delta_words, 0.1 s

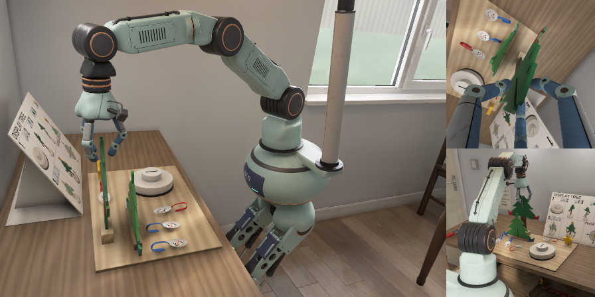R -265 339 726, -1 100 0, -92 -1 -38, 38, tips 0 -26 147, 24 14 147, -24 14 147. Base. Camera 1372, 4 39 92, 100 -9 0

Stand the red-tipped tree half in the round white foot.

R down 34 tipaway 0 close 11t500504499i496497500m504497500 B500500500
